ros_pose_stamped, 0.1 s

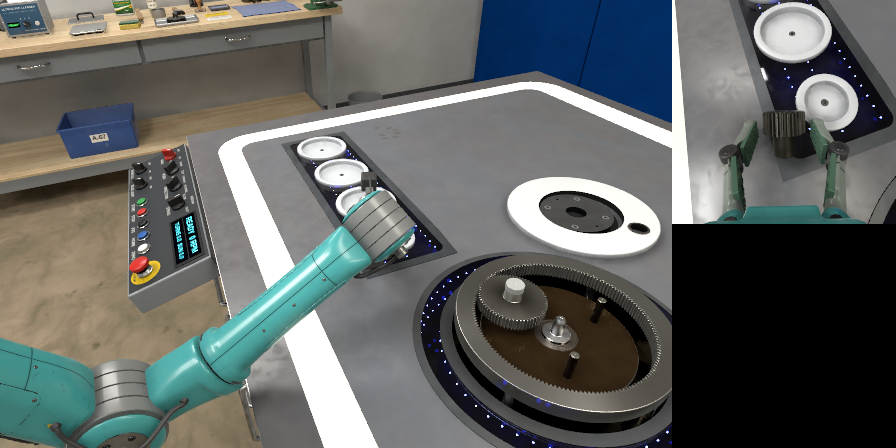R 920 -315 27, 62 33 -71, 47 -88 0, 62. Camera 322 -559 538, 73 37 -58, 42 -91 -5
pose: {position: {x: 0.9195, y: -0.3152, z: 0.0265}, orientation: {x: -0.898, y: -0.221, z: -0.368, w: 0.093}}
gripper: {position: 0.0619}

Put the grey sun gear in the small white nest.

pose: {position: {x: 0.9195, y: -0.3152, z: 0.0270}, orientation: {x: -0.898, y: -0.221, z: -0.369, w: 0.092}}
gripper: {position: 0.0219}
